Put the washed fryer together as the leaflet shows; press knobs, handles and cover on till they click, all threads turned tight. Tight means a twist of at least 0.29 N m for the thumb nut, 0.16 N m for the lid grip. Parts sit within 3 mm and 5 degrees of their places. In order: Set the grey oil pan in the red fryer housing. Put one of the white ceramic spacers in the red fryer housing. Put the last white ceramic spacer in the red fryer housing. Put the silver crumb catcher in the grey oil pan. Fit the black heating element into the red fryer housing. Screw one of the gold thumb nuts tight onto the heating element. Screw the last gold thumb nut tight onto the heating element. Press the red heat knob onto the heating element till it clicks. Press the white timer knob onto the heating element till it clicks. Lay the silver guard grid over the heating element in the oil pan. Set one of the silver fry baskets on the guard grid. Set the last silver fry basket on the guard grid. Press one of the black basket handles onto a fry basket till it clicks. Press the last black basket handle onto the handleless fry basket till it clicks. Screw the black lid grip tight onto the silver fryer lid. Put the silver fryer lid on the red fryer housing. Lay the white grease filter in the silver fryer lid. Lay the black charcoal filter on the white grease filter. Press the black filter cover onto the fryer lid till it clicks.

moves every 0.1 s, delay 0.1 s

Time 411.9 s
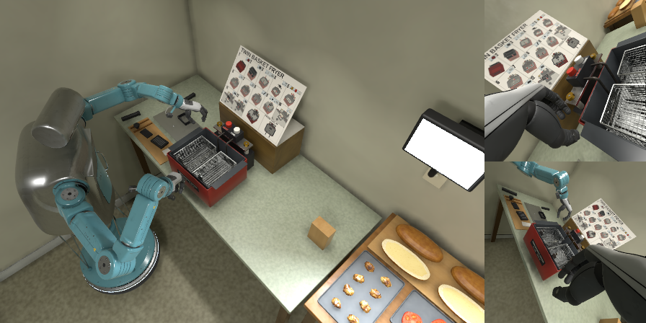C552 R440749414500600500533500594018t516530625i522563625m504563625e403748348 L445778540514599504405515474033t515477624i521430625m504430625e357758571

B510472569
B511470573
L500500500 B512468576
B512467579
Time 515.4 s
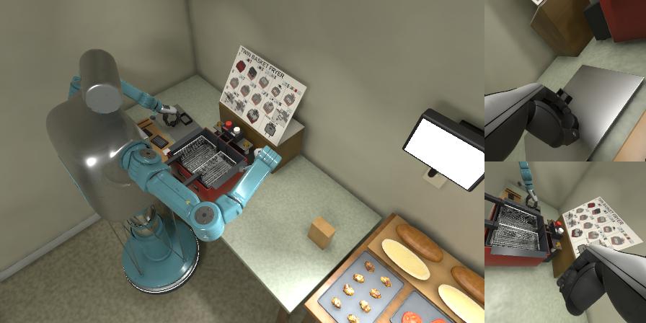C552 R517749440500600500497500600000t521544581i517548624m506544575e475708362 L401822578500600500414500450030t515476624i521430625m504431625e321730574

L501500500500444500500i500498500
L501499500501442500500t500501500i500499500e532526495
L500500500501441500500m500499500
L500500501500442500500t499501500
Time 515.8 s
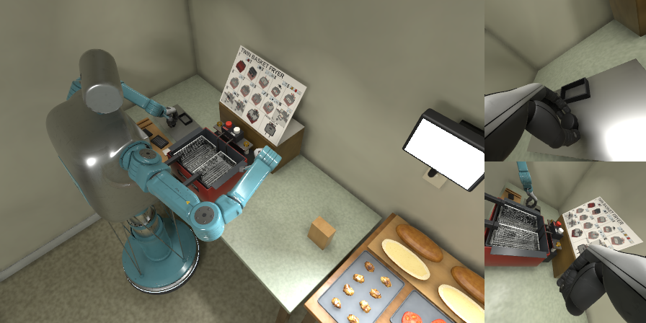C552 R517749440500600500497500600000t521544581i517548624m506544575e475708362 L402822579500600500477500403034t516478624i521428625m504429625e329741572

L500500500500442501500e541523488
L500500499500442501500
L501500500500442501500
L500501499500443501500e534515485
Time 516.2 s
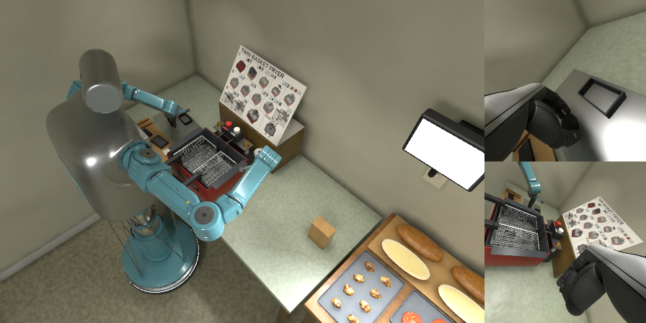C552 R517749440500600500497500600000t521544581i517548624m506544575e475708362 L401822579501600500558500419035t515478624i521428625m503429625e345751567

L500500499500450501500
L500499500500460500500
L500500500500471500500
L500500500500480500500
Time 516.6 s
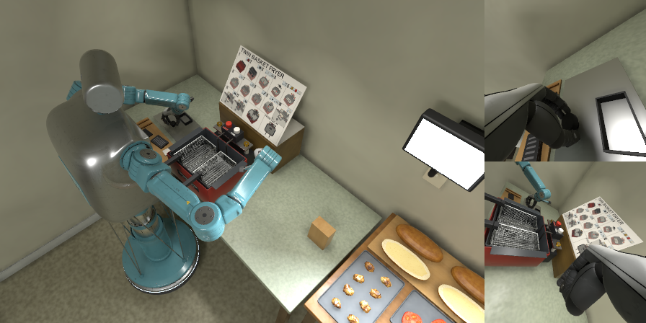C552 R517749440500600500497500600000t521544581i517548624m506544575e476708362 L401822579500600500596500473035t515478624i521428625m503429625e357756561

L500500500500490500500
hold
hold
L501500500500502500500t500497500i500503500m501502500
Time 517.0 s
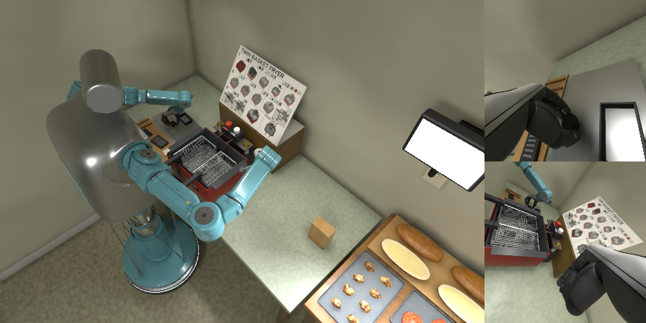C552 R517749440500600500497500600000t521544581i517548624m506544575e475708362 L401822579500600500599500487035t515478624i521428625m503429625e360757560

L501499500500505500500t500495500i500505500m501504500
L501499500500512500500t500499500i500501500m501500500e496496504
L501500500500520500500t501487497i500508498m500503499
L501500500501535500500t502476492i499515495m500506497
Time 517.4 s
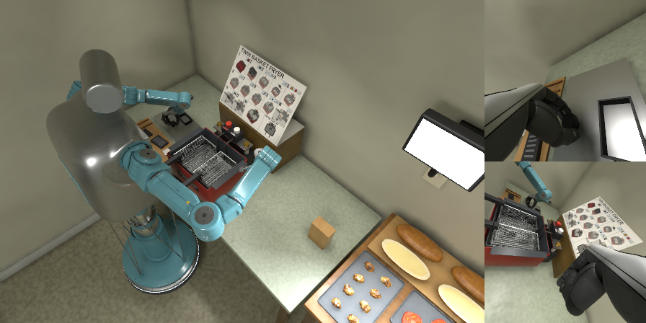C552 R517749440500600500497500600000t521544581i517548624m506544575e475708362 L402822579500600500597500474030t515476624i521430626m505431625e359756560

L500500500500549500500t501482495i499512497m500505499
L500500500500556500500t501482494i499514496m500505498e469485517
L500500500500557500500t502478493i500516495m500506498
L500500500500556500500t502476492i500518495m500507498
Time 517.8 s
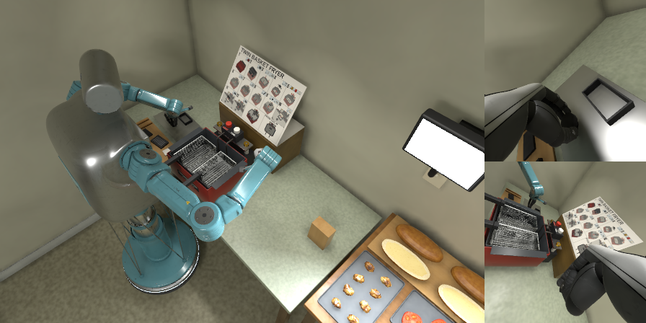C552 R517749440500600500497500600000t521544581i517548624m506544575e475708362 L402822579500600501556500417025t516472624i521431625m504432624e350752565

L500500500499556500500t502473490i499520494m500508498
L500500500499556500500t503471489i499521493m501509497e461474512
L500500500500557500500t503472489i499520493m501508497
L500500500500557500500t502475491i499517494m501507498
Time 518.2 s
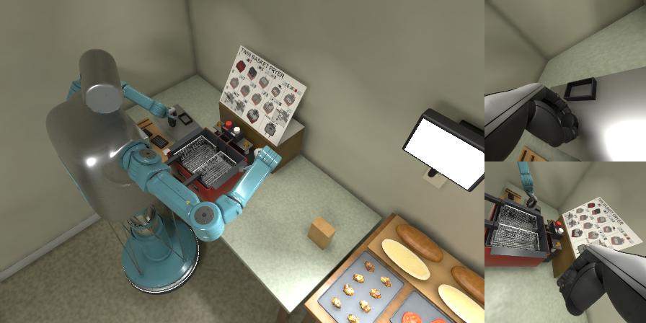C552 R517749440500600500497500600000t521544581i517548624m506544575e475708362 L402822578500600500477500403024t516472624i522432625m504433624e334744571

L500500500499555500500t502479493i499514496m500506498e470474505
L500500500499549499500t501482494i499512496m500505498
L500500500499541499500t501485496i499511497m500504499
L500500500500530499500t501487496i499510497m500503499
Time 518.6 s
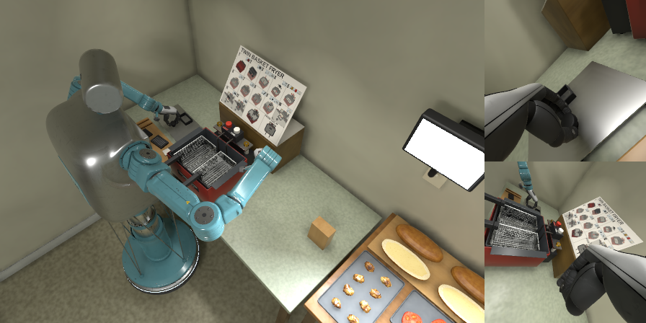C552 R517749440500600500497500600000t521544581i517548624m506544575e475708362 L401822578500600500416500445025t516472624i522432625m504432624e322733573

L501500500500520500500
L501500500500510500500t501485496i499511497
Lt501480494i499515496m501506498
Lt502475491i499518494m501507497
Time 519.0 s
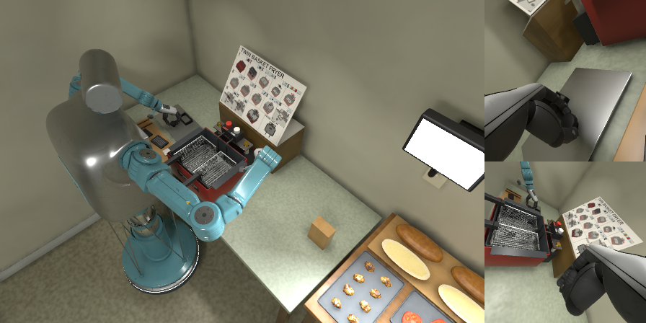C552 R517749440500600500497500600000t521544581i517548624m506544575e475708362 L401822578500600500405500468026t516473624i521432625m504432624e321729574

Lt502474490
Lt501479493i500515496m500507498
Lt500493499i500505499m500502500
L500499500500497500500t500501500i500499500m500499500
L500500500500491500500t500502500i499498500m500498500e501502500
L500500500500482500500t500502500i499498500m500498500
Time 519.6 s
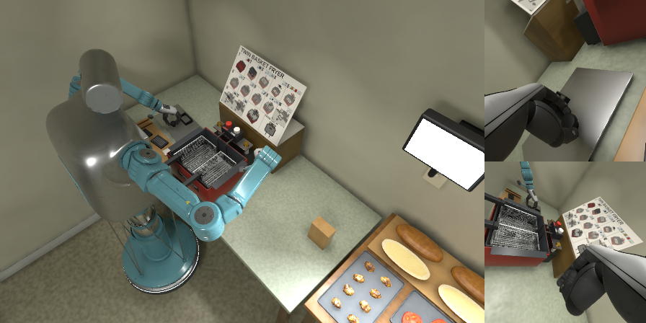C552 R517749440500600500497500600000t521544581i517548624m506544575e475708362 L401822578500600500406500465028t515474624i521431625m504431625e321729574

L501500500500466500500m500498500
L500500500499451500500i500499500m500499500
L500500500500443500500e524526495
L500500500500442500500
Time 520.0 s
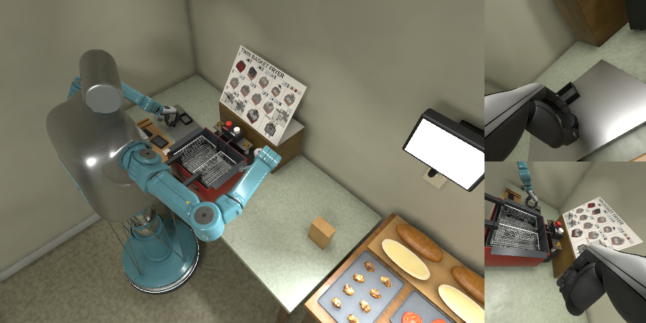C552 R517749440500600500497500600000t521544581i517548624m506544575e475708362 L402822578500600499439499421031t515476624i521429625m504429625e323735573

L501500500500442500500t500501500
L500501501500442501500i500501500e541526490
L500501500500442501500t500502500
L500500500500442501500i501500500m500499500
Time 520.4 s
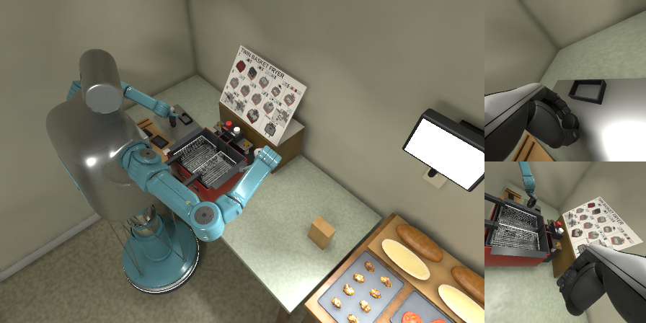C552 R517749440500600500497500600000t521544581i517548624m506544575e475708362 L402822579501600500519499402032t515476624i521429625m504429625e337746570

L499501499500442501500e538519484
L499500500500443501500i500499500
L500500500500450501500
L500500499500459501500
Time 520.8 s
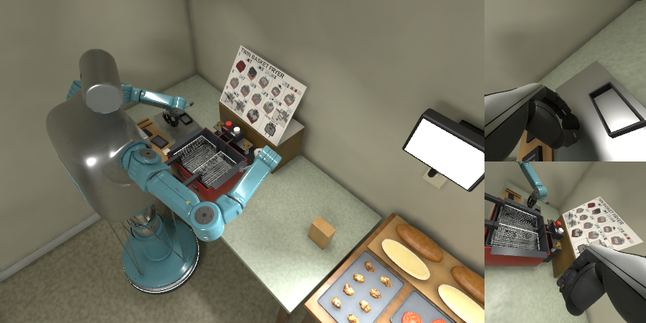C552 R517749440500600500497500600000t521544581i517548624m506544575e475708362 L402822579501600500586500448034t515478624i521429625m504429625e353754563

L500500499500471500500
L500500500500480500500e509498499
L500500501500490500500
hold
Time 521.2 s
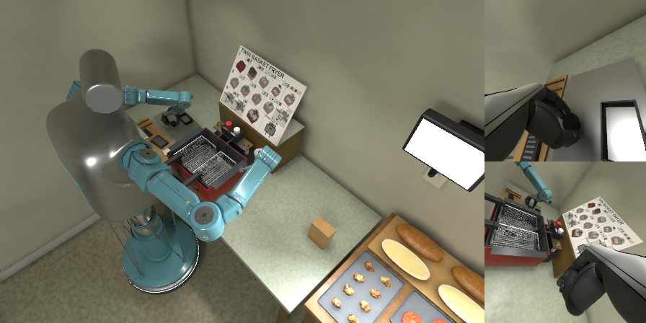C552 R517749440500600500497500600000t521544581i517548624m506544575e475708362 L401822579500600500599500486034t515478624i521429625m504428625e360756560

L500500500500500500500
hold
Lt500498500i500502500m500502500
L499501500500502500500t500496500i500504500m500504500
L499501500500505500500
L499501500500512500500t500500501i500499500m500499500
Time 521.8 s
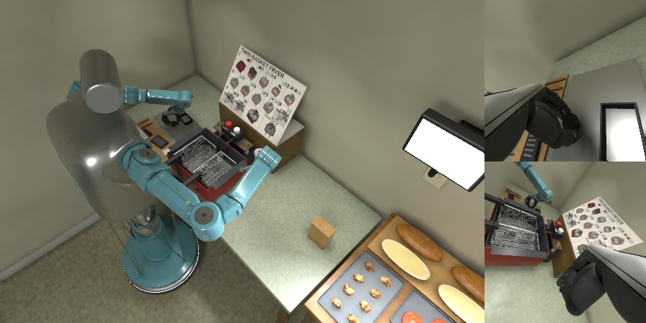C552 R517749440500600500497500600000t521544581i517548624m506544575e475708362 L402822579500600500599500486031t515476624i521430625m504430625e360756560

L499501500500520500500t501486497i500507498m500502499
L499500500500535500500t503469489i499519494m500508497
L500500500500549500500t505457479i499527489m501513495e475490513
L500500500500556500500t503465485i499524491m501509497
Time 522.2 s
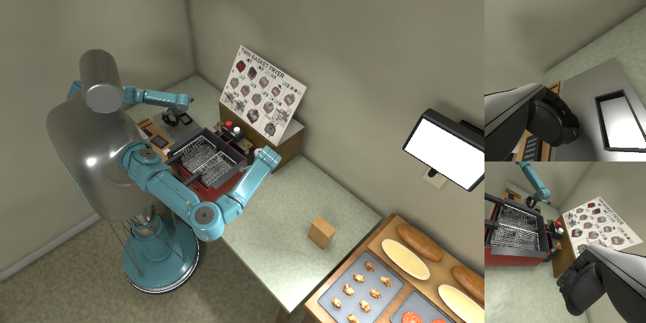C552 R517749440500600500497500600000t521544581i517548624m506544575e475708362 L401822579500600500590500456026t516473624i521432625m504433624e356755562

L500500500500557500500t503464484i500527490m501511496
L500500500500556500500t503467486i500524492m500511497e465480516
L501500500500556500500t502473490i500520494m500509498
L501500499499556500500t502479493i499516496m500506499
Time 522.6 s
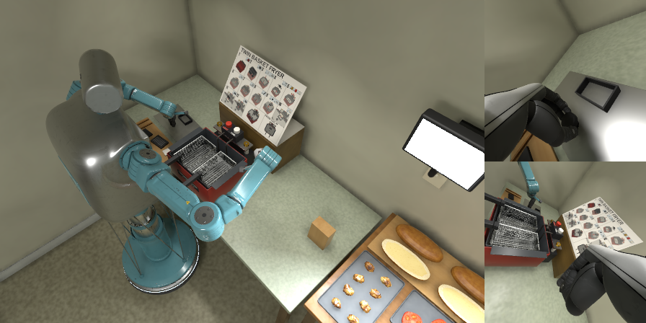C552 R517749440500600500497500600000t521544581i517548624m506544575e475708362 L401822579500600500529500404024t515472624i522432625m504433624e342748568

L500500499499557500500t501485496i499512497m501504499e462473509
L500500499499557500500t501490497i499509498m501503499
L500500499499555499500t500493498i499507498m500502499
L500500499499549499500t500495499i500505499m500501500
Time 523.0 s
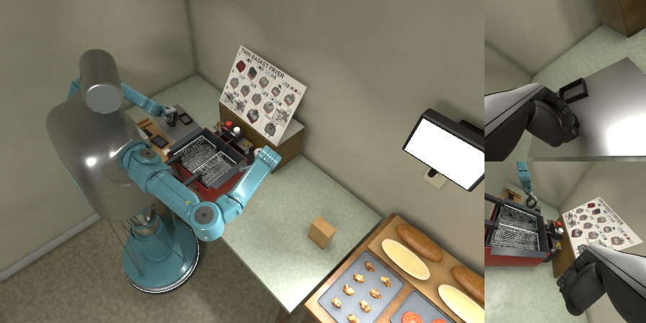C552 R517749440500600500497500600000t521544581i517548624m506544575e475708362 L401822578499600500448500414026t516473624i521431625m504433625e327738573

L500500500500541499500t500492498i500507498e491480505
L501500501500530500500t501485496i500512497m500504499
L500500501499520500500t502478493i499516495m500506497
L500500500499510500500t502477492i499516495m500507497
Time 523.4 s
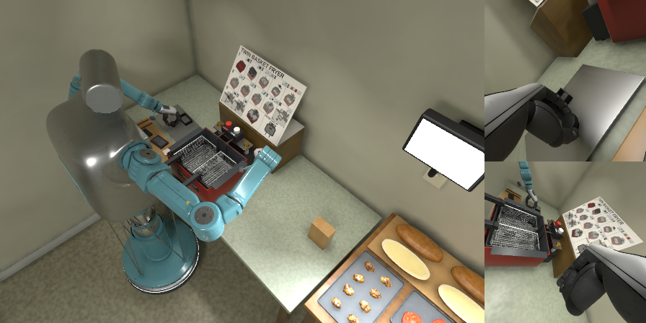C552 R517749440500600500497500600000t521544581i517548624m506544575e475708362 L401822578500600501409500459026t516474624i521432625m504433625e322730574

Lt502476493i499517495
hold
L501500500500500500500t502476492
Lt501482495i499513497m501505499
L500500500500499500500t500494499i500504499m500502500
L500500500500497500500t500501500i500499500m500499500
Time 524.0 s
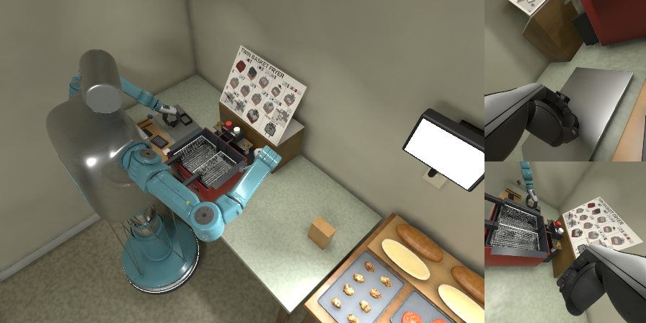C552 R517749440500600500497500600000t521544581i517548624m506544575e475708362 L401822578500600500405500468025t516473624i521432625m504434624e322728575

L500500500500491500500t500501500i500499500
L500500500500482500500t500501500i500498500m500498500
L501501500500466500500t500502500i500498500m500498500
L501501500500451500500i500498500m500498500e513522495
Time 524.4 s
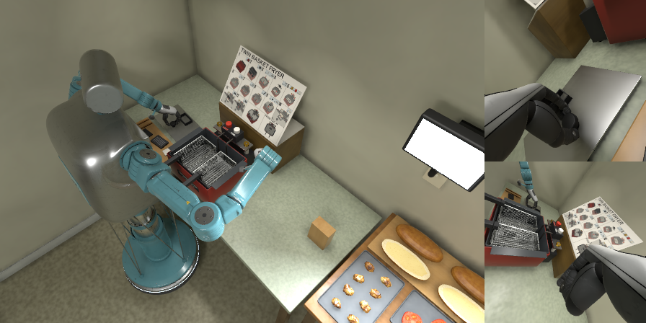C552 R517749440500600500497500600000t521544581i517548624m506544575e475708362 L401822578500600500411500455029t515475624i521430625m504432624e321730574

L501500501500443500500
L501499501501442500500t501502500i500501500m500499500
L500500500501442500500i500501500e538527493
L500500500500442501500
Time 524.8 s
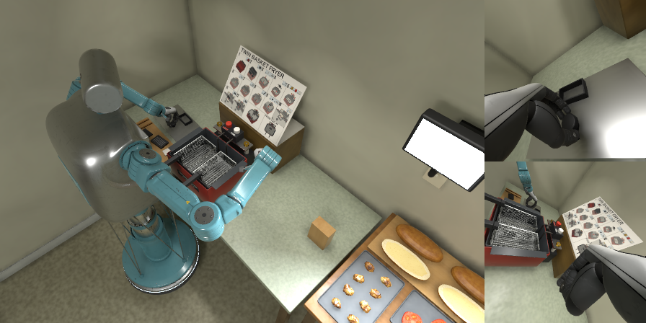C552 R517749440500600500497500600000t521544581i517548624m506544575e475707362 L402822578500600499467500406033t515478624i521429625m504430624e329741571

L500500501500442501500i500499500m500499500
L500500500500442501500t499500500e539522486
L500500499500442501500
L501500500500443501500
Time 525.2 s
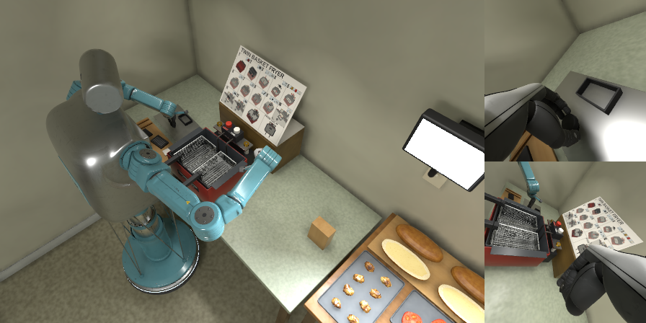C552 R517749440500600500497500600000t521544581i517548624m506544575e475708362 L401822579501600500549499413034t516478624i521429625m504429625e345751567

L500500499500450501500m501499501
L499500499500459500500e521505490
L499500500500471500500
L500500501500481500500
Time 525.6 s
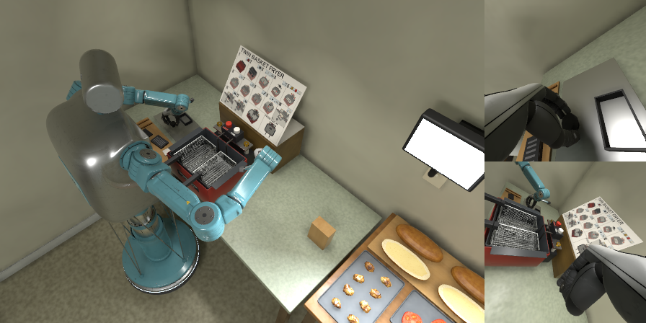C552 R517749440500600500497500600000t521544581i517548624m506544575e475708362 L401822578500600500595500469035t515478624i521428625m504428625e357756561

L501500500500490500500
hold
hold
hold
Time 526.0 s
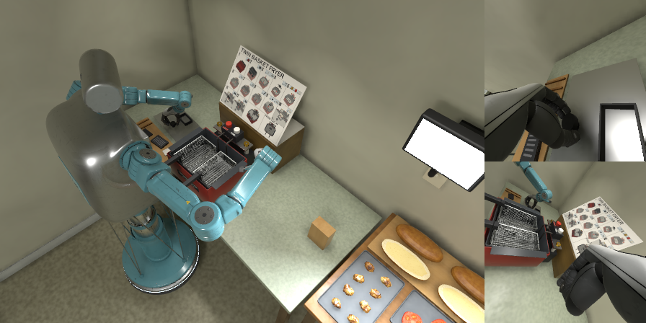C552 R517749440500600500497500600000t521544581i517548624m506544575e475708362 L401822578500600500599500487035t515478624i521428625m504428626e360756559

L500500501500502500500t500495500i500505500m500505500
L500500501500505500500
L500500501501512500500t500498500i500501500m500501500
L500500500501520500500t501488497i500506498m500502498e491496507
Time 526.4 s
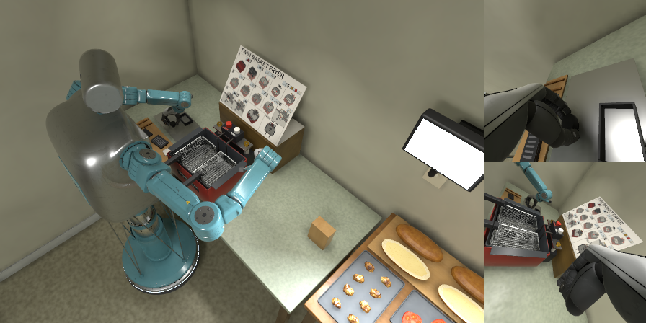C552 R517749440500600500497500600000t521544581i517548624m506544575e475708362 L401822579500600500599500483029t515476625i521432625m504431626e359756560

L500500500500535500500t502476493i499514496m500506497
L500500500500549500500t503470489i499518494m500509496
L499500500500555500500t502474490
L499500500500556500500t502473490i499518494m500509497e467482516
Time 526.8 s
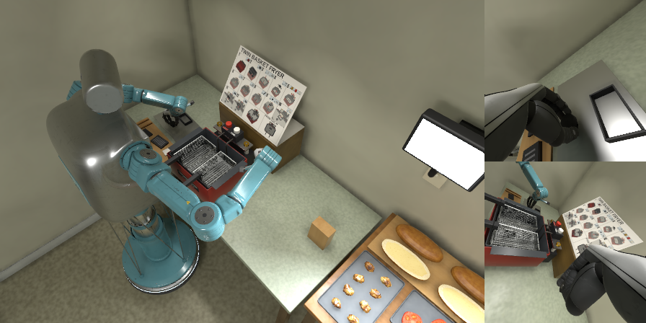C552 R517749440500600500497500600000t521544581i517548624m506544575e476708362 L402822579500600500579500439025t516472624i521433625m504432624e353754564

L500500500500557500500t501474490i499517494
L500499500500557500500t501476492i499516495
L500499500499557500500t500479493i500513496m501507498e462475512
L500500500499557500500t500482494i500511497m501506498
